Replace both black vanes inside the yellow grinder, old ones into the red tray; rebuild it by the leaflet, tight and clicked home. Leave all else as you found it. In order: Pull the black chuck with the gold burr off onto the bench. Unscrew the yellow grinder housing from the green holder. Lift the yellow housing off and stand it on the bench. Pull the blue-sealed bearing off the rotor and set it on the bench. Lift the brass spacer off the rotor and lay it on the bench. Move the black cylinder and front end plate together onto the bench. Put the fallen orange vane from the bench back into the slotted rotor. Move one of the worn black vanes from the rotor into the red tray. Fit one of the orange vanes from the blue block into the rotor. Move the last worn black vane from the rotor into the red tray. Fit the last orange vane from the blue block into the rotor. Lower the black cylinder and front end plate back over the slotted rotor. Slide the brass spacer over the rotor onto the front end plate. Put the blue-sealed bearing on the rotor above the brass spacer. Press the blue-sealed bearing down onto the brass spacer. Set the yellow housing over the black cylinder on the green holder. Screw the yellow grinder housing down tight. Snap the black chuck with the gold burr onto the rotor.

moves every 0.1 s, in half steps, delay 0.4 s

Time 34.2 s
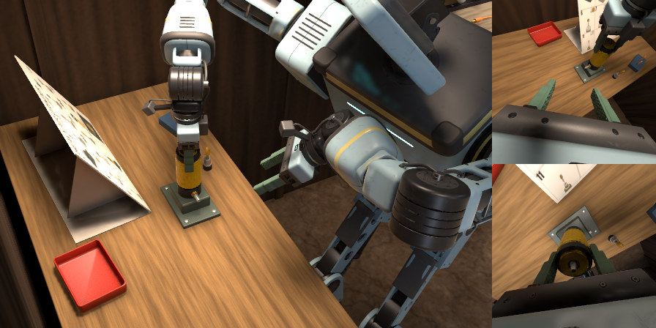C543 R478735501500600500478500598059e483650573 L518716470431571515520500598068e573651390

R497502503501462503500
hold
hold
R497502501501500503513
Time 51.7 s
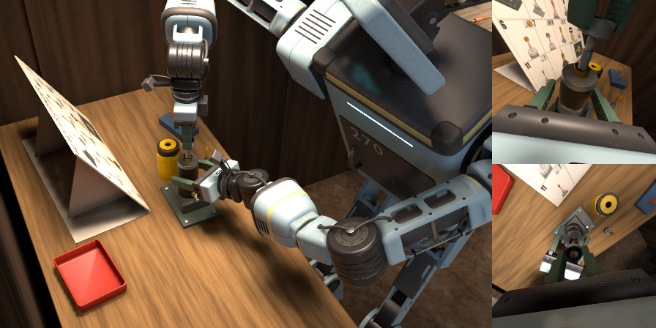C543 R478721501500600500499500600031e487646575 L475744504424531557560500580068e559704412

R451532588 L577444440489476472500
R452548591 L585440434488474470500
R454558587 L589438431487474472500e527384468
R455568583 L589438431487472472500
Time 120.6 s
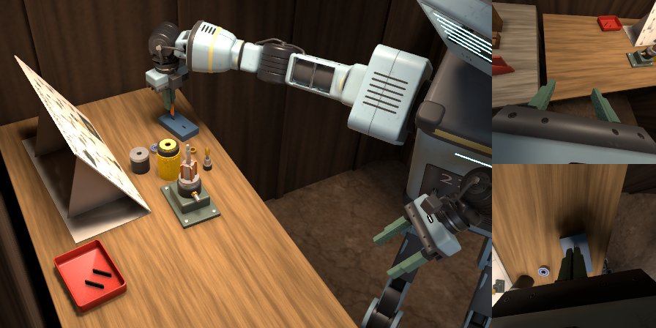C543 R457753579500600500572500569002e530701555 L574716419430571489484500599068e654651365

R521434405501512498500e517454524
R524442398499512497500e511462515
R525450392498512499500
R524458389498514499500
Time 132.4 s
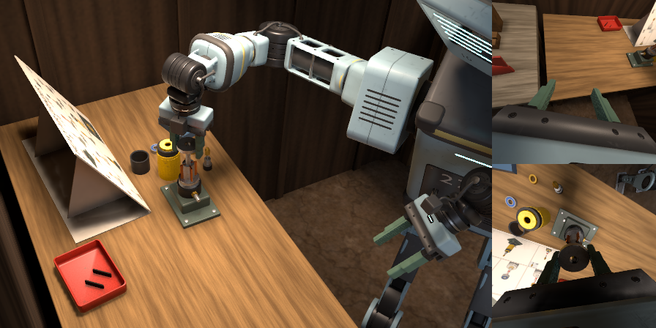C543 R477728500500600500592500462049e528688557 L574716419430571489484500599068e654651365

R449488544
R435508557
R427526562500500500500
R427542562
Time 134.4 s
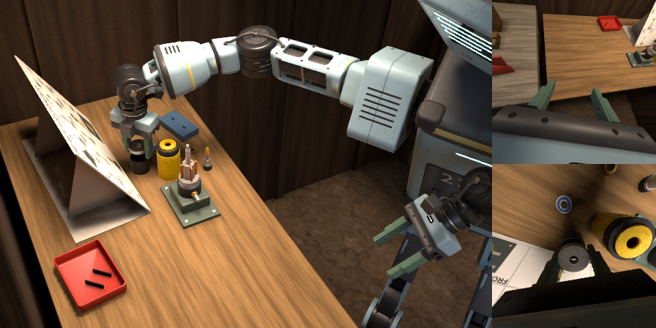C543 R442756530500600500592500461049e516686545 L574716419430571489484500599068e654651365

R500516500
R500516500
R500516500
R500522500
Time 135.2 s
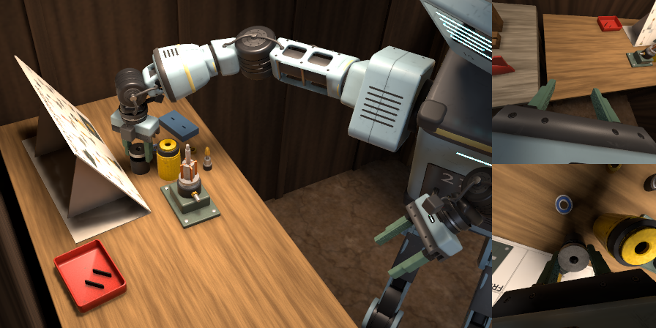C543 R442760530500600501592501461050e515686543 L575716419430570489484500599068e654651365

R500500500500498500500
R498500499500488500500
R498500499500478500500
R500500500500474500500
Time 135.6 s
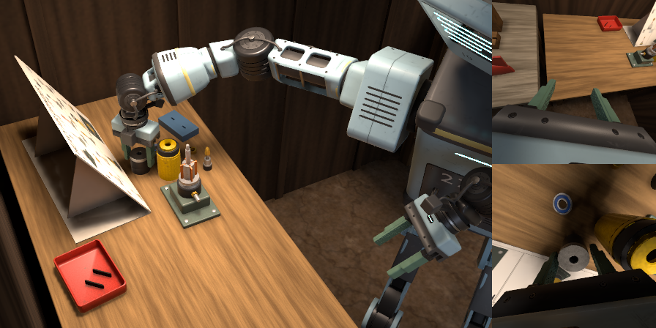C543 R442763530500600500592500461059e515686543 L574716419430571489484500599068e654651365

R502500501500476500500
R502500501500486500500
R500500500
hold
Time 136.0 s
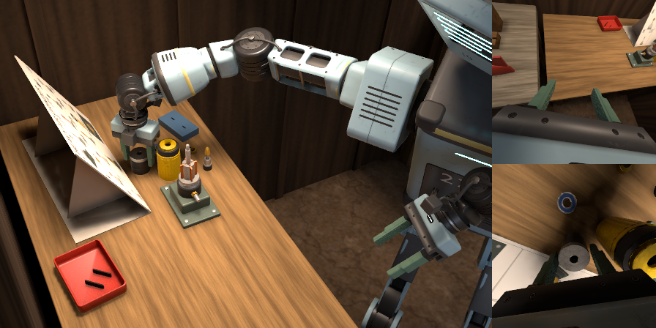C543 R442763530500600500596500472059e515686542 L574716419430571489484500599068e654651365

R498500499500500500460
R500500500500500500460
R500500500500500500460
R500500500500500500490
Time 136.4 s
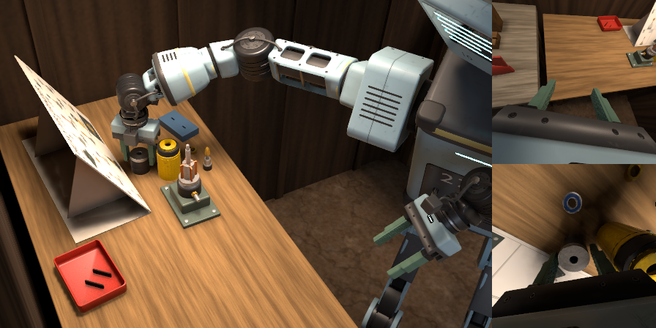C543 R442763530500600500598500480059e515686543 L574716419430571489484500599068e654651365

R500498500500500500490
R500486500500500500490
R502472501
R500464500
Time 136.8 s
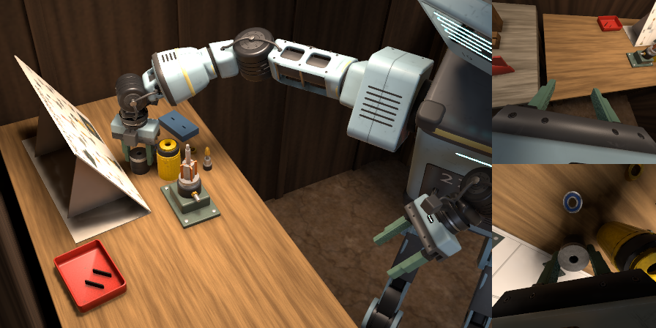C543 R442763530500600500598500480049e515686542 L574716419430571489484500599068e654651365

R500466500
R500478500
hold
hold
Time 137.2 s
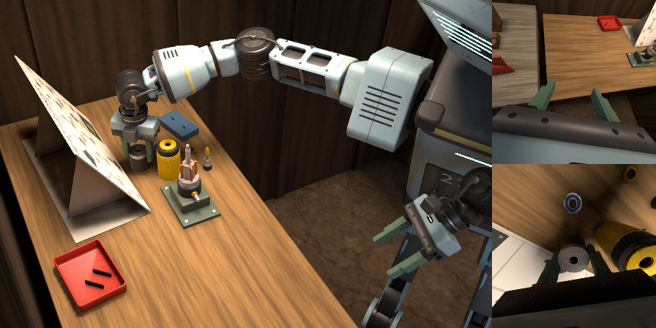C543 R442760530500600500598500480049e516686544 L574716419430571489484500599068e654651365

hold
R503476499500498500500
R505450498500496500500
R510426491500490500500
R518414486500486500500
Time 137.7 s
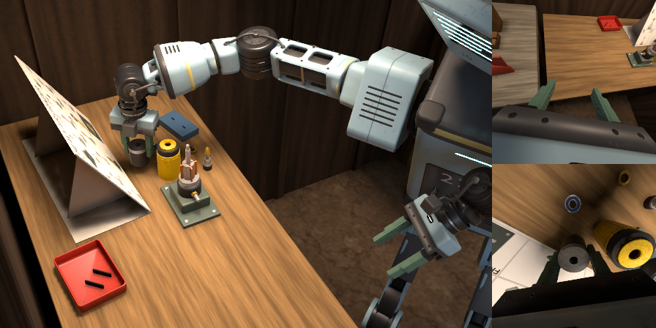C543 R442756530500600500598500480049e516686545 L574716419430571489484500599068e654651365

R528408477500482500500e515492521
R538408468500478500500e515490521
R550412459501472498500
R560414450501468498500
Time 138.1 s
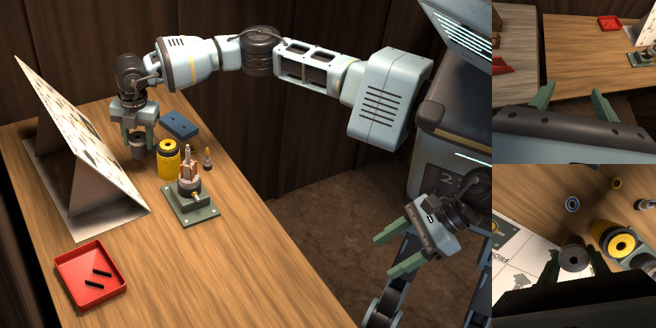C543 R443747529500600500599500484049e518686547 L574716419430571489484500599068e654651365

R568420440500466500500
R575430434500464500500
R577444433500462500500
R576458435499462497500
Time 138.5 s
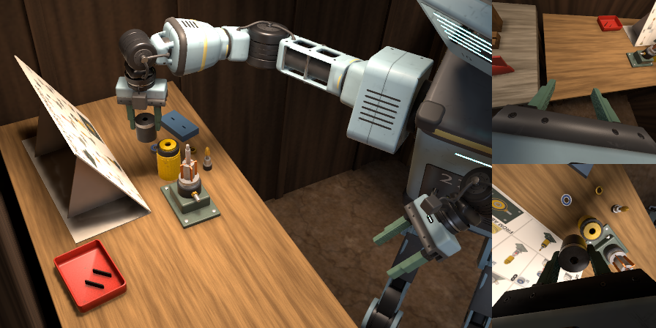C543 R451728522500600500600500500049e522685551 L574716419430571489484500599068e654651365

R562482445499464497500
R546506460501470498500
R526536476501480498500
R511558489498490499500
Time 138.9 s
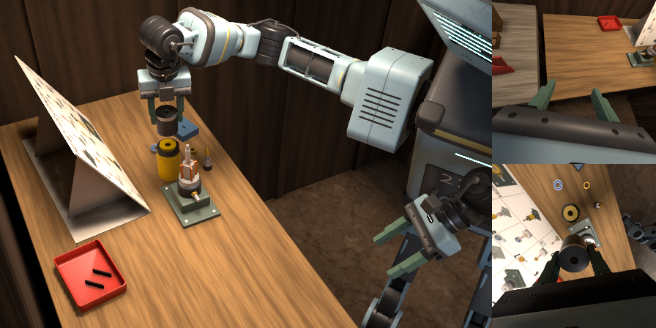C543 R466713509499600501596501527049e524685553 L574716419430571489484500599068e654651365

R501564496e516502515
R501556498
R500542500
R500528500
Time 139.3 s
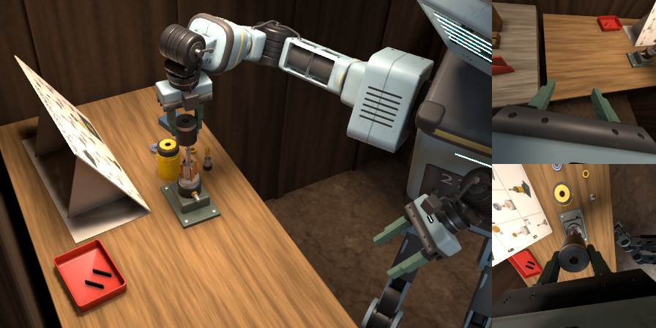C543 R476714500500600501589500547049e525687554 L574716419430571489484500599068e654651365

R500514500
hold
hold
hold
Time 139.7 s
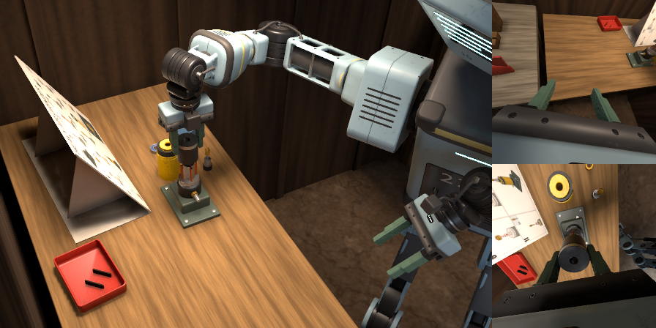C543 R477726500500600500588500548049e527687556 L574716419430571489484500599068e654651365

R503502499
R503506497
R503508497
R501508498
hold
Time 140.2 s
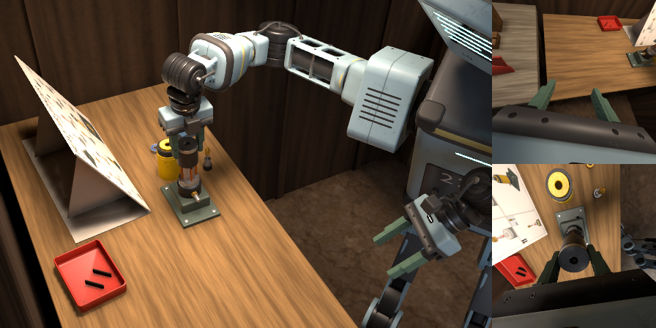C543 R477728500500600500588500548049e528688557 L574716419430571489484500599068e654651365

hold
hold
R500512500
R500526500
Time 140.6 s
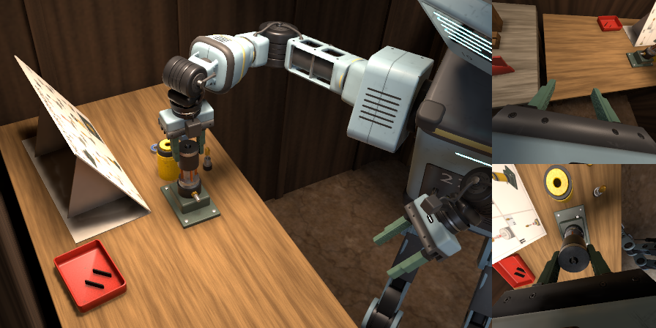C543 R477730499500600500588500548049e528688557 L574716419430571489484500599068e654651365

R500534500
R500534500
R500528500
R500518500
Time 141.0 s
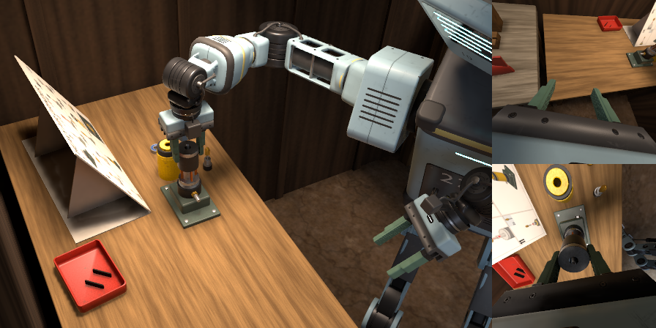C543 R477731500500600500588500548049e528688557 L574716419430571489484500599068e654651365

R500508500
hold
hold
R500502500500500500514
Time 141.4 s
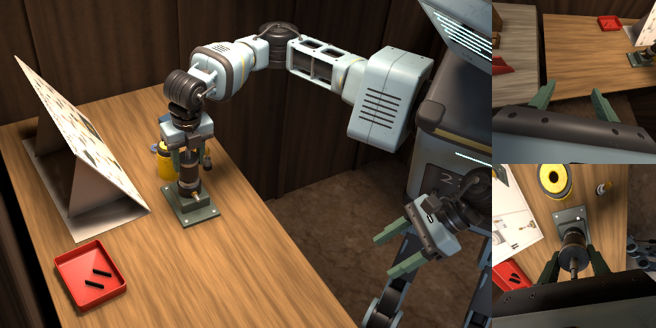C543 R477739500500600500588500548049e529689557 L574716419430571489484500599068e654651365

hold
hold
hold
R500488500
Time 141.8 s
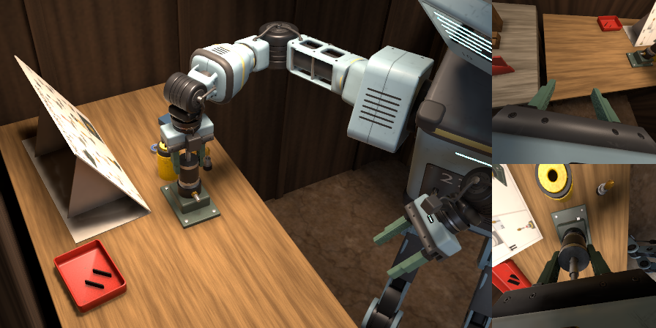C543 R477740500500600500588500548049e529689557 L574716419430571489484500599068e654651365

R500464500
R500448504500496500500
R501446515500492500500
R501454537500488500500
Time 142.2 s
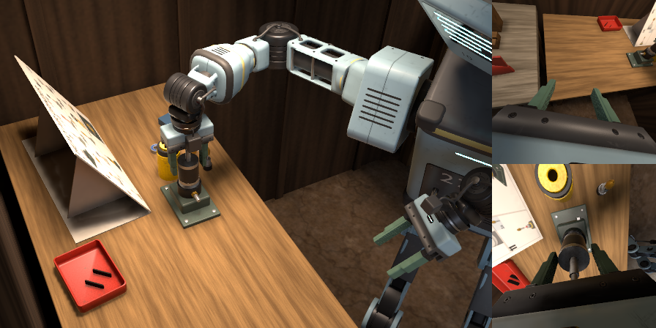C543 R477740500500600500588500548063e529689557 L574716419430571489484500599068e654651365

R499470564501484498500e527498523
R497488587501482498479
R496506599500480500500
R496522604500478500500
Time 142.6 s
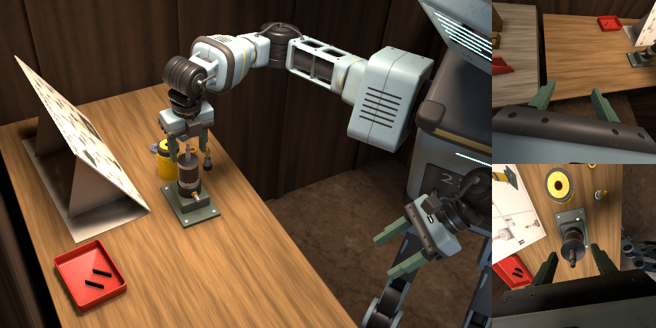C543 R477729502500600500586500551063e529689558 L574716419430571489484500599068e654651365

R498538600500478500500
R498552589500482500500
R498560577500484500500
R496568565502484501500
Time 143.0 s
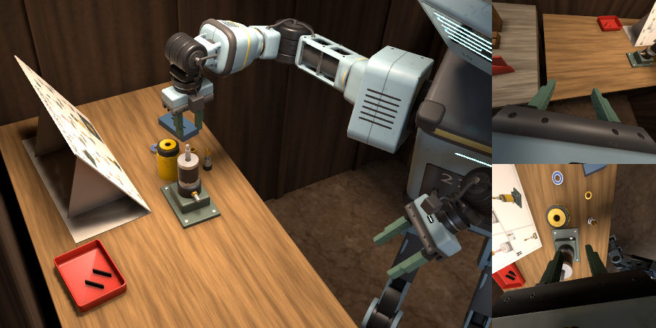C543 R476728521500600500578500563042e537690563 L574716419430571489484500599068e654651365

R498578551500486500500
R498586538500490500500
R499588525500492500500
R499578513502494501500
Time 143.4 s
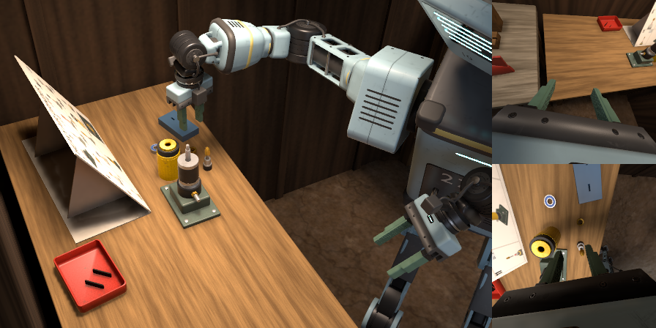C543 R476739540500600500568500573042e546692568 L574716419430571489484500599068e654651365

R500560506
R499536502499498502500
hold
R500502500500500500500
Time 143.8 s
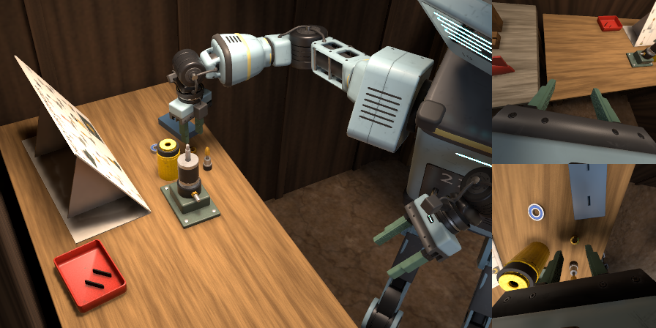C543 R475758547501600500562500578042e549696569 L574716419430571489484500599068e654651365

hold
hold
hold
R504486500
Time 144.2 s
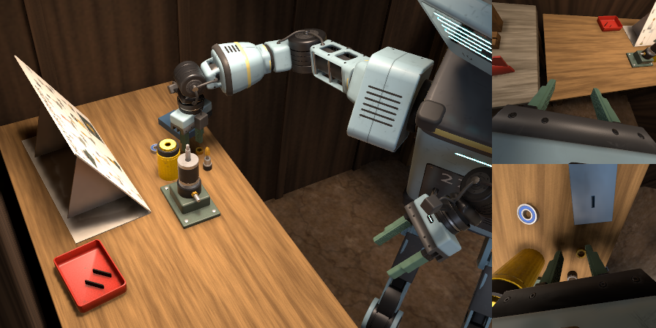C543 R475764548500600500561500579042e549699568 L574716419430571489484500599068e654651365

R511472500
R533474502
R555486502
R562500500
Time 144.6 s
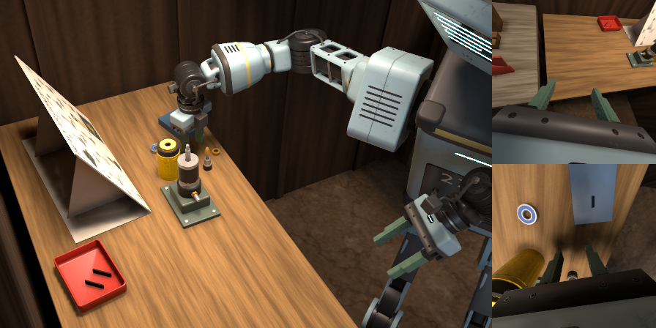C543 R475764548500600500561500579042e549699568 L574716419430571489484500599068e654651365

R556512500
R532522500
R511528500
R502520501
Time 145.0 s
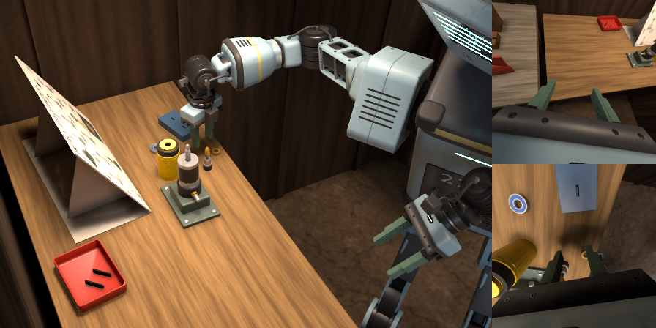C543 R484760548500600500562500579042e556697571 L574716419430571489484500599068e654651365

hold
R500500500
hold
R501502498
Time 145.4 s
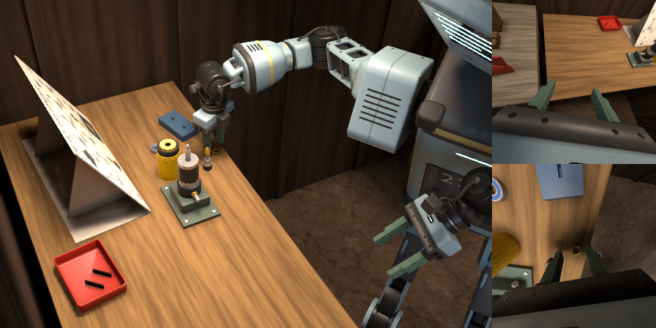C543 R490764548500600500561500579042e562699573 L574716419430571489484500599068e654651365

R505514498
R510524495
R508522497
R504514500
hold
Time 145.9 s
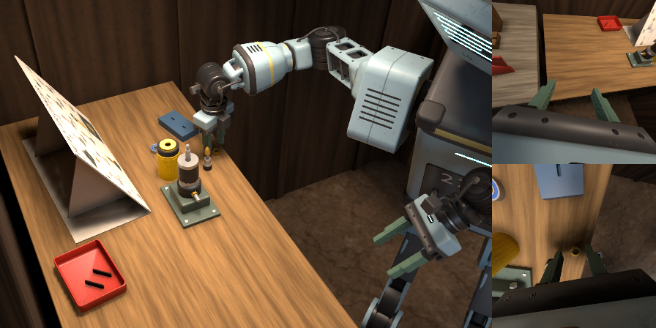C543 R490765548500600500561500579042e562699573 L574716419430571489484500599068e654651365

hold
R501500498500500500460
R501500498500500500460
R500500500500500500460
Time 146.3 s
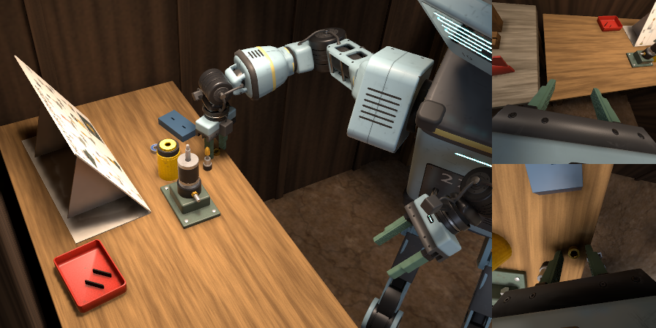C543 R492769547500600500562500579042e563700573 L574716419430571489484500599068e654651365

hold
hold
hold
R500496500
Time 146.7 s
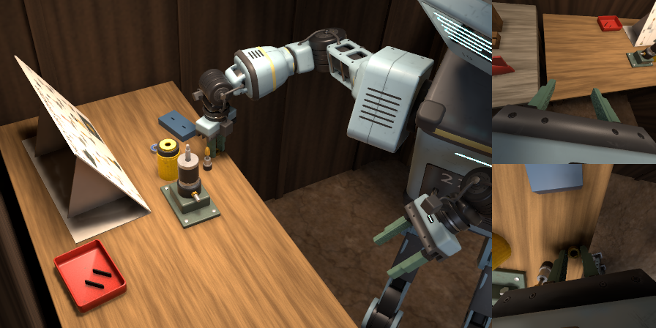C543 R492769547500600500562500579021e563700573 L574716419430571489484500599068e654651365

R498480499
R499458497500498500500e501492503
R498432493500494500500
R497414486500492500500
R492406476500488500500
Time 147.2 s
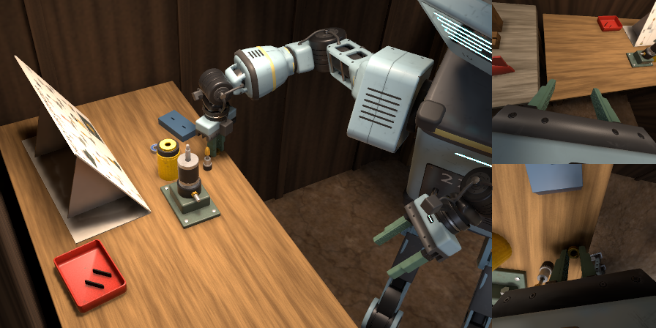C543 R492769547500600500562500579021e563700573 L574716419430571489484500599068e654651365

R489406468500486500500
R487410456500484500500
R484414447500484500500
R480418436501480498500
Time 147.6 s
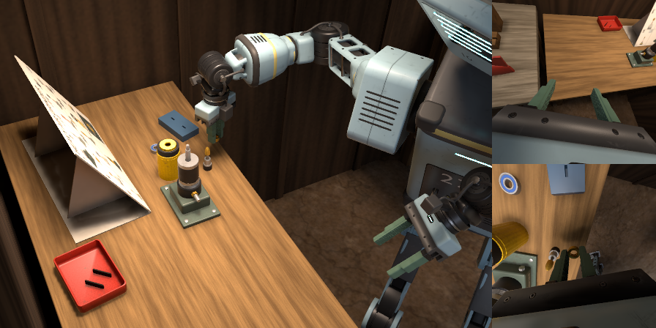C543 R491753545500600500558500582021e563696574 L574716419430571489484500599068e654651365

R476422424501478498500
R472430416500476500500
R472438412500474500500
R471452408500472500500
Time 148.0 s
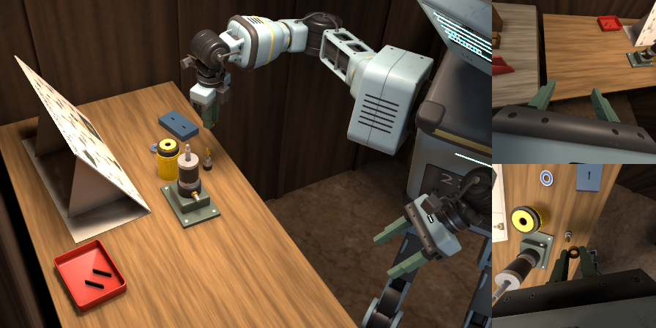C543 R488733535500600500547500588021e556690573 L574716419430571489484500599068e654651365

R473466410499472502500
R476486422497476501500
R481502439500478500500
R488522465500484500500
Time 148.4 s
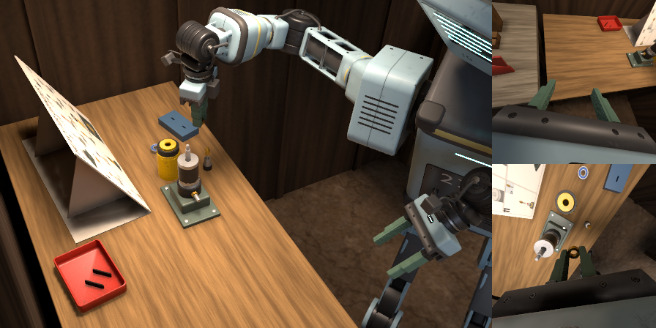C543 R482719516500600500530499595021e540685566 L574716419430571489484500599068e654651365

R495536485500490500500
R499536497e503514503
R500528500e503518503
R500516500
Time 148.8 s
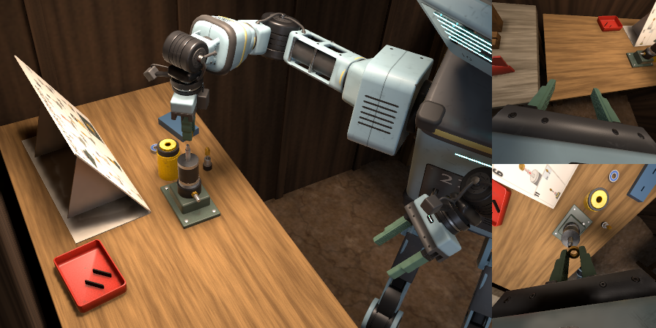C543 R477717501500600500512500599021e528682557 L574716419430571489484500599068e654651365

hold
hold
hold
R500506500
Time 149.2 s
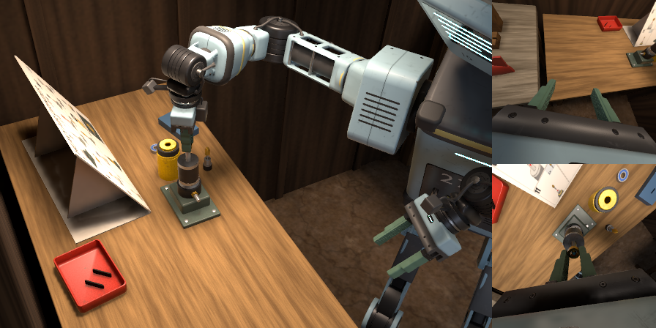C543 R477724500500600500509500600021e527684557 L574716419430571489484500599068e654651365

R501514498
R501524498
R500532500
R500534500
R500528500
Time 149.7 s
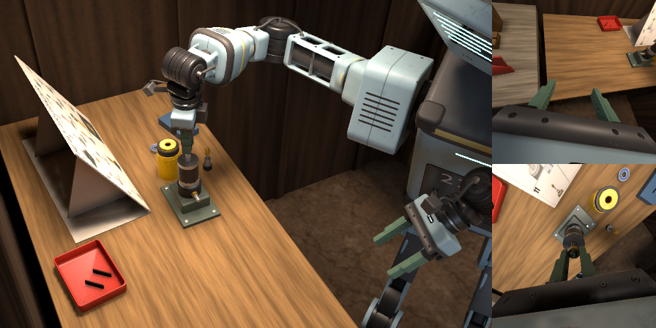C543 R477725500500600500509500600021e527685557 L574716419430571489484500599068e654651365

R500516500e504510501
hold
hold
hold
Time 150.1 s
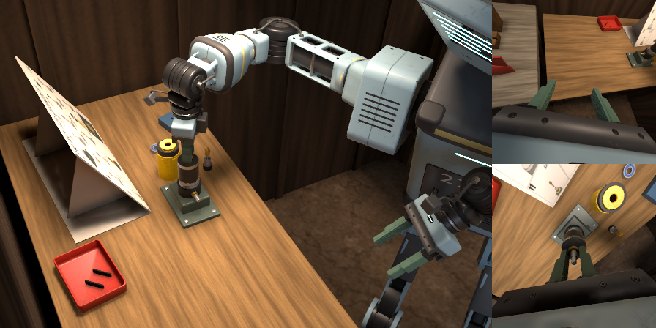C543 R477732500500600500509500600021e528685557 L574716419430571489484500599068e654651365

R500500500500500500514
hold
hold
hold
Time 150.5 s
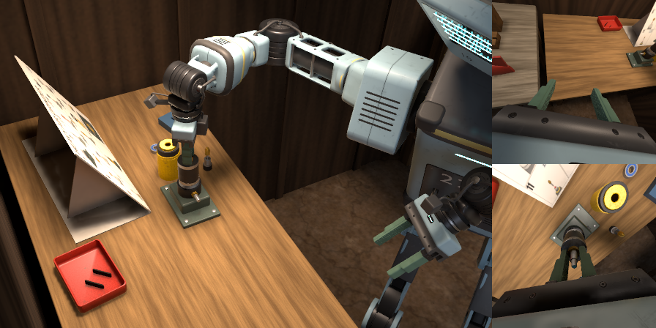C543 R477733500500600500509500600021e528687557 L574716419430571489484500599068e654651365

R500488500
R500468500
R500448500500502500517
R499434502500504500500
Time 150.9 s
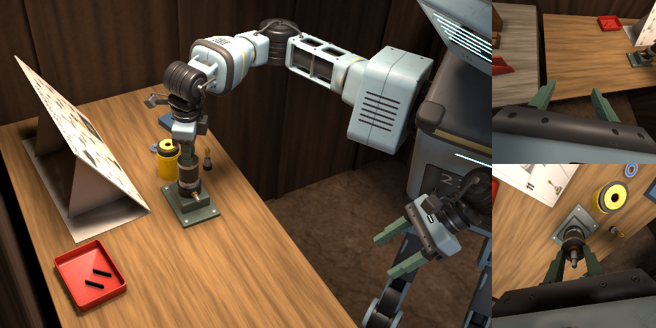C543 R477733500500600500509500600035e528687557 L574716419430571489484500599068e654651365

R492440514500510500500
R483460532500520500500
R470486555500528500500
R458508576500534500500
